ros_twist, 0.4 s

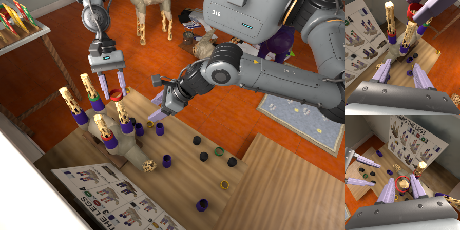R 600 -119 375, 34 48 -81, 82 -58 0, 42. L 541 -12 317, 33 -52 -79, -84 -54 1, 59. Base. Camera 810 251 838, -46 -32 -83, -62 79 3

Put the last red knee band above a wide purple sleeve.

right_twist: {linear: {x: 0.000, y: 0.000, z: -0.032}, angular: {x: 0.00, y: 0.00, z: 0.00}}
right_gripper: {position: 0.039}
left_twist: {linear: {x: 0.000, y: 0.000, z: 0.000}, angular: {x: 0.00, y: 0.00, z: 0.00}}
left_gripper: {position: 0.059}
cmd_vel: {linear: {x: 0.000, y: 0.000}, angular: {z: 0.000}}
